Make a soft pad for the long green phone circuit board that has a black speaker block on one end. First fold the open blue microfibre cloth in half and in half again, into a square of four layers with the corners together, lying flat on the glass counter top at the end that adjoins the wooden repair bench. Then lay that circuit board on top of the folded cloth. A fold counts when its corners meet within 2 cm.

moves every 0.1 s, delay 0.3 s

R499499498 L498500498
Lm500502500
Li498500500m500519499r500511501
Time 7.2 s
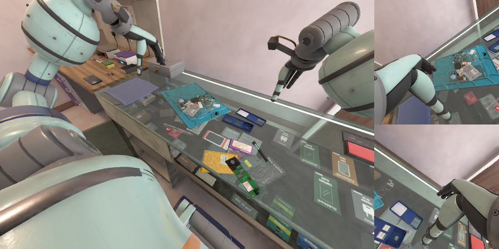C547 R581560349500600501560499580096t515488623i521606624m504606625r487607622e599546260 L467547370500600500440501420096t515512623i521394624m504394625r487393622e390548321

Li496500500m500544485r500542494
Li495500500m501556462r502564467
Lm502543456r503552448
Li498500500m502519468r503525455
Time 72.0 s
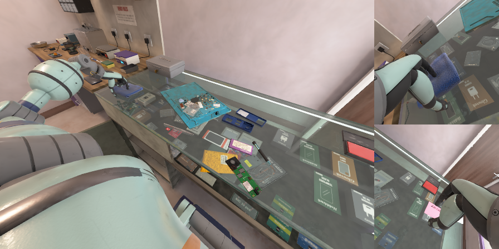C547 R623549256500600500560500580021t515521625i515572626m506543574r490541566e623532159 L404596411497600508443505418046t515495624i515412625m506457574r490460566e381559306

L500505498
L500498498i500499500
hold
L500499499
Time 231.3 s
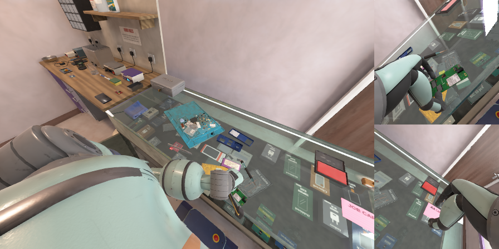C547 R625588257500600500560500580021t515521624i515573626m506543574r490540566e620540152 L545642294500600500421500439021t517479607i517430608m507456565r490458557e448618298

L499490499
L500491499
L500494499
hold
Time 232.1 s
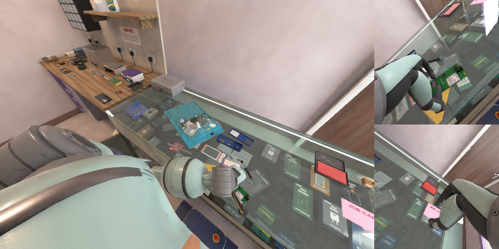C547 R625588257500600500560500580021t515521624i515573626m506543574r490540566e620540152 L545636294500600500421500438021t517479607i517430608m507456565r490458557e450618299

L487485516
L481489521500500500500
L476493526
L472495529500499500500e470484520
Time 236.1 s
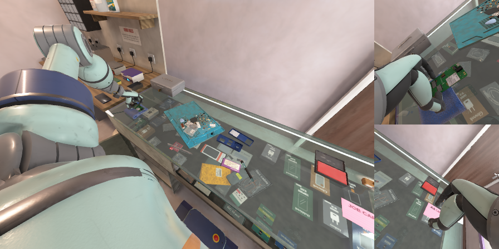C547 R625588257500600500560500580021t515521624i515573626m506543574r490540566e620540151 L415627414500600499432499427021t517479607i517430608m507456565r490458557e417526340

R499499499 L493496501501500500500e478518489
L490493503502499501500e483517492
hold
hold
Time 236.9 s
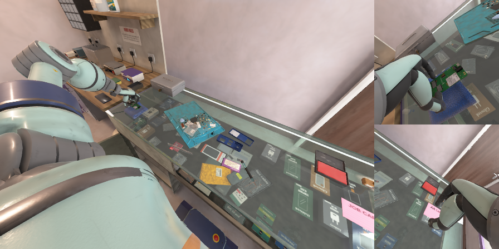C547 R625588257500600500560500580021t515521624i515573626m506543574r490540566e620540152 L412626417500600500432500426021t517479607i517430608m507456565r490458557e404533333

R498502498
R499506499e506507512 L499497497500500500500e513504509
R500510499e506512512 L500497497e513506508
R500513499e506516511 L500497497i500505497e510506505
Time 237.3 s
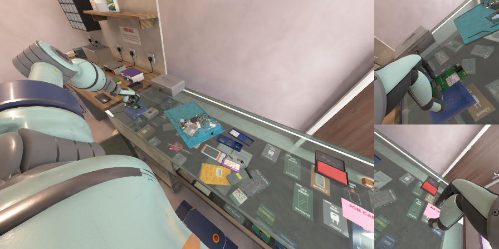C547 R625588257500600500560500580021t515521624i515573626m506543574r490540566e620540152 L412627417500600500432500427021t517479607i517430608m507456565r490458557e404533333

R500514499e506519511 L499496497500500500500e508507504
R499516498e506518511 Le508507504
R499518498e506520511 Le509508504
R499519499e506522511 Le509509504
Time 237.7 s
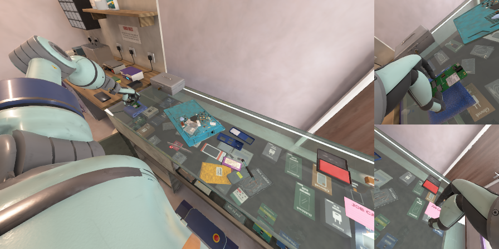C547 R625588257500600500560500580021t515521624i515573626m506543574r490540566e620541152 L412622417500600500432500427021t517479607i517430608m507456565r490458557e404529333

R499520499e506522511 L500496497e509509504
R500519499e506521511 Le509509504
R500519499e505521511 Le510511504
R499518498e505521511 L499497498e510511504
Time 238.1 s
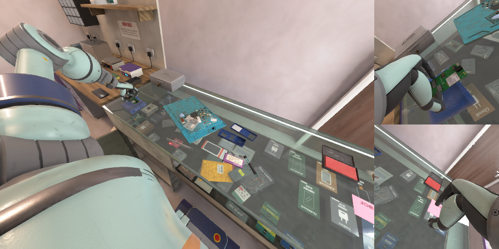C547 R625588257500600500560500580021t515521624i515573626m506543574r490540566e620541152 L412613417500600500432500427021t517479607i517429607m507456565r490458557e404523332

R499516498e505520511 Le510512505
R499513499e505516511 L500498497e510510505
R499511499e506513511 L500499497e510509506
R499508499e505509511 Le509508506
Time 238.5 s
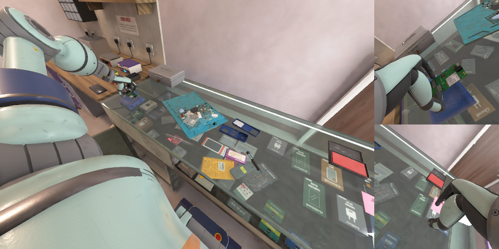C547 R625588257500600500560500580021t515521624i515573626m506543574r490540566e620541152 L412605417500600500432500427021t517479607i517429607m507456565r490458557e405517330

R499505499e505506510
R500502499 L499499497
hold
hold
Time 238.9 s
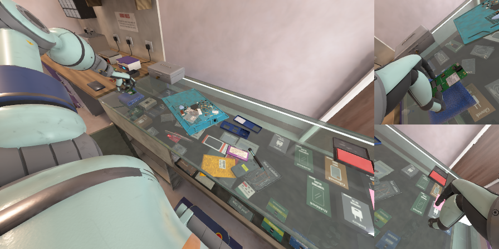C547 R625588257500600500560500580021t515521624i515573626m506543574r490540566e620540152 L412599417500600500432500427021t517479607i517429607m507456565r490458557e405513329

hold
hold
L495503501
L492507504
L492511504
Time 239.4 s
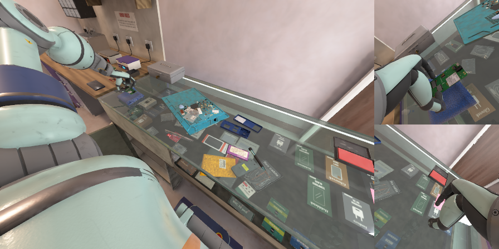C547 R625588257500600500560500580021t515521624i515573626m506543574r490540566e620540152 L412599417500600500432500427021t517479607i517429607m507456565r490458557e405513330

L494512502
L497510499501499500500
L499508497
L500504496501500500500
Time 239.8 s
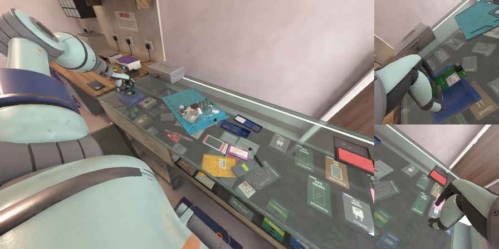C547 R625588257500600500560500580021t515521624i515573626m506543574r490540566e620540152 L409604420500600499432499427021t517479607i517429607m507456565r490458557e406520332

hold
hold
hold
hold
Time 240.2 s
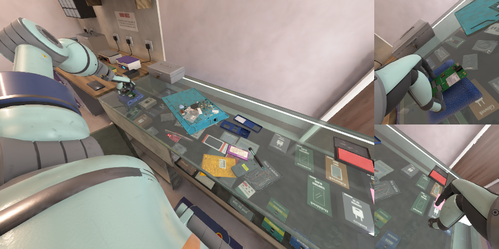C547 R625588257500600500560500580021t515521624i515573626m506543574r490540566e620540152 L409607420500600500432500426021t517479607i517429607m507456565r490458557e405522332

hold
L500497497
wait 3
L500499497
L499501497
L499502497
L499502496
L500502496
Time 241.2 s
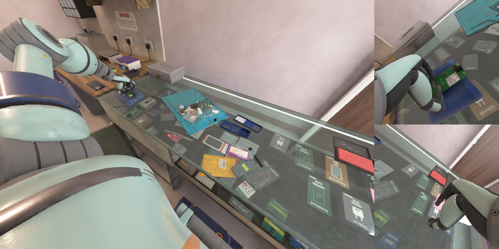C547 R625588257500600500560500580021t515521624i515573626m506543574r490540566e620540152 L409607421500600500432500427021t517479607i517429607m507456565r490458557e405523333

L500502496
L499502497
L499502497
L500502496t500496498i501505499
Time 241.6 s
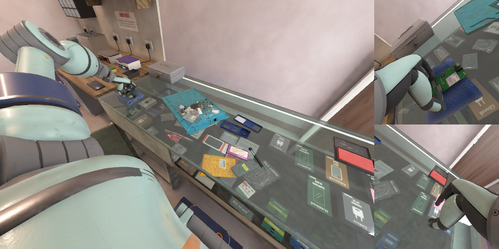C547 R625588257500600500560500580021t515521624i515573626m506543574r490540566e620540152 L409609421500600500432500427021t517479607i517429607m507456565r490458557e405524333

L499497497
L499495497
hold
hold
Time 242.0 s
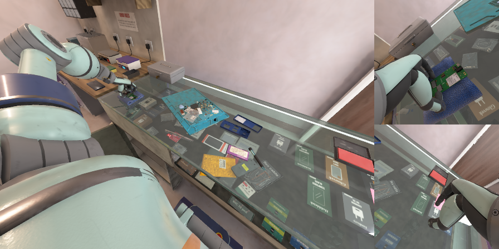C547 R625588257500600500560500580021t515521624i515573626m506543574r490540566e620540152 L409611421500600500432500426021t517479607i517429607m507456565r490458557e405525333

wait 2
L500498496
L500498496499500499500t499498499i500503499m500500502r500500502
Lt498502500i499498500m500500506r500501505
L499497497500500500500t500501500m500502508r500500507
L499496497t499504500i499494500m500501507r500501506
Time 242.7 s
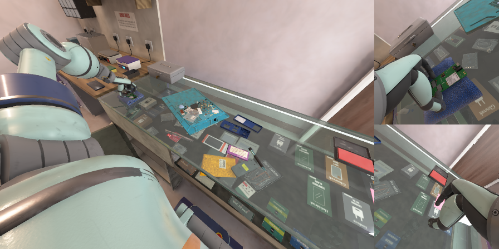C547 R625588257500600500560500580021t515521624i515573626m506543574r490540566e620540152 L409610421500600500432500427021t517479607i517429608m507456565r490458557e405525333

L500494496t501501500i500498500r500501504
L500486496t500504500i500496500m500499502
L499476497t499506503i499495503
L499470496t498509509i499493507
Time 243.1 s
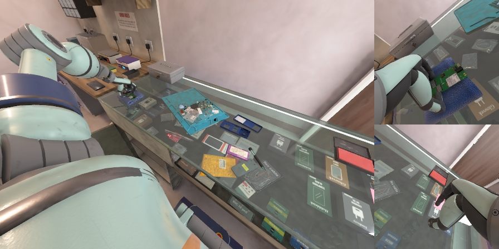C547 R625588257500600500560500580021t515521624i515573626m506543574r490540566e620540152 L409610421500600500432500427025t516481607i516425608m507457573r490459565e405524333

L498467495t500502503i500499500
L493465491t500501500i500499500
L487463486t500502503i500496504
L483462483t499507509i499491512
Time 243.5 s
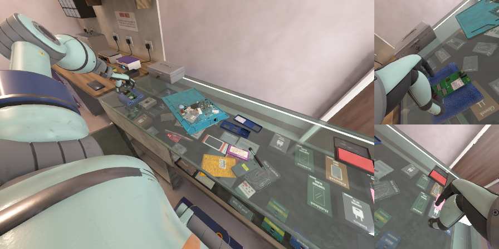C547 R625588257500600500560500580021t515521624i515573626m506543574r490540566e620540152 L409600420501600500432500427035t515488612i515419613m507456574r490460566e405517331

L482463482t500508512i499492512
L485470485i500496507
L490480489t500502503
L495490493
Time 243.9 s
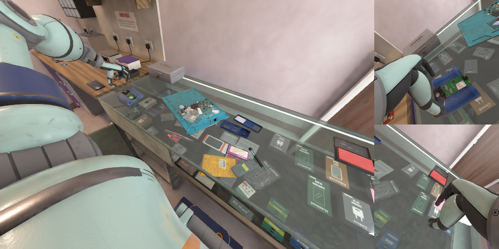C547 R625588257500600500560500580021t515521624i515573626m506543574r490540566e620540152 L403585416501600500432500426042t515492618i515413620m507456574r490460566e402506324

hold
hold
hold
hold
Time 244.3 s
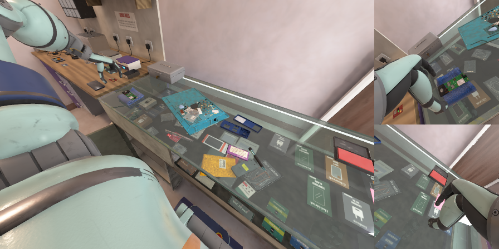C547 R625588257500600500560500580021t515521624i515573626m506543574r490540566e620540152 L400577412500600500432500427047t515495623i515411624m507456574r490460566e402503322

hold
hold
hold
hold
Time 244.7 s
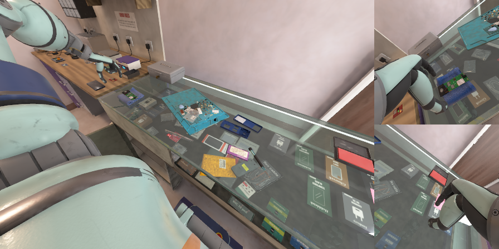C547 R625588257500600500560500580021t515521624i515573626m506543574r490540566e620540152 L400578412500600500432500427047t515495623i515411624m507456574r490460566e402503322

hold
hold
hold
hold
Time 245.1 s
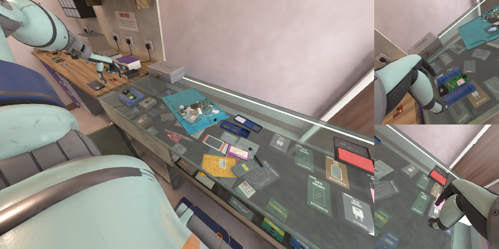C547 R625588257500600500560500580021t515521624i515573626m506543574r490540566e620540152 L400578412500600500432500427047t515495623i515411624m507456574r490460566e402503322

done
